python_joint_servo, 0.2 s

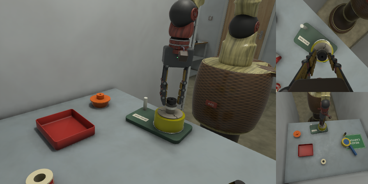R joints -1 14 32 96 0 37 132, 564 13 131, 0 0 -100, -76 65 0, 44. Torso joints 265. Base. Camera 1083 379 396, -64 -67 -37, -74 67 6
arm.servo_j([-0.021, 0.252, 0.565, 1.680, 0.005, 0.643, 2.299])
arm.gripper.move(0.044)
torso.move(0.265)
base.move(0.000, 0.000, 0.000)

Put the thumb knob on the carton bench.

arm.servo_j([-0.023, 0.248, 0.567, 1.683, 0.000, 0.637, 2.674])
arm.gripper.move(0.024)
